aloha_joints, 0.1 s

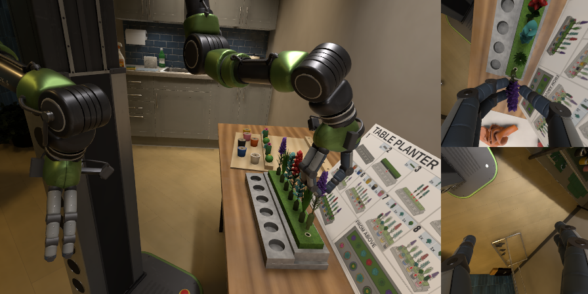R joints -2 -41 117 1 -107 34, 138 -267 118, 7 -35 -93, 89 -40 22, 126, tips 0 -75 146, 12 74 147, -12 74 147. L joints -27 15 81 -34 -80 -113, 556 40 189, -3 -4 -100, 78 62 -4, 16, tips 0 16 146, 12 -17 146, -12 -16 146. Torso joints 828. Base. Camera 542 -451 453, -38 83 -40, 89 44 6
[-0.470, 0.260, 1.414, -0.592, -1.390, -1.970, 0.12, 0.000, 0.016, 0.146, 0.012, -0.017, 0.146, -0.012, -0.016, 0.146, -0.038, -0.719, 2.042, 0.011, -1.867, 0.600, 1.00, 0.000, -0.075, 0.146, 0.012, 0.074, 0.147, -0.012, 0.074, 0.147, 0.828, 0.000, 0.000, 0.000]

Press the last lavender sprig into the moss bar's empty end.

[-0.477, 0.254, 1.412, -0.610, -1.378, -1.956, 0.00, 0.000, 0.001, 0.140, 0.012, -0.006, 0.142, -0.012, 0.000, 0.140, -0.038, -0.719, 2.042, 0.011, -1.867, 0.600, 1.00, 0.000, -0.075, 0.146, 0.012, 0.074, 0.147, -0.012, 0.074, 0.147, 0.828, 0.000, 0.000, 0.000]
